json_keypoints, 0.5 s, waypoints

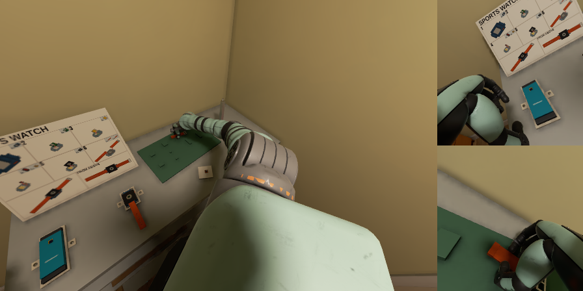R 514 -576 810, 16 21 -97, 80 -60 0, 9, tips 14 23 91, 15 53 92, 5 37 56. L 467 145 972, -7 -23 -97, -96 28 0, 22, tips 13 -15 91, 13 -63 92, 5 -37 62. Base. Head -67 46. Camera 56 -75 1440, 23 -64 -74, -92 -39 6
{"right": {"points": [495.0, -600.8, 926.1, 502.1, -567.1, 810.2, 525.6, -584.7, 810.3], "thumb": [14.2, 23.0, 90.9], "index": [14.7, 53.1, 91.8], "middle": [5.4, 36.9, 56.3]}, "left": {"points": [475.1, 172.8, 1088.8, 446.8, 150.6, 972.4, 487.4, 138.8, 972.5], "thumb": [13.1, -15.3, 90.5], "index": [13.4, -63.4, 91.6], "middle": [5.1, -36.9, 62.1]}, "base": [0.0, 0.0, 0.000], "head": [-1.169, 0.804]}

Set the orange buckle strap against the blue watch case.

{"right": {"points": [490.6, -575.6, 961.7, 495.3, -542.3, 846.1, 512.8, -552.0, 845.7], "thumb": [14.4, 27.8, 88.5], "index": [15.7, 46.1, 88.9], "middle": [5.4, 37.9, 52.8]}, "left": {"points": [474.6, 173.1, 1089.0, 446.3, 150.8, 972.5, 487.2, 139.0, 972.6], "thumb": [13.2, -14.6, 90.4], "index": [13.3, -63.5, 91.5], "middle": [5.2, -36.9, 62.3]}, "head": [-1.167, 0.804]}
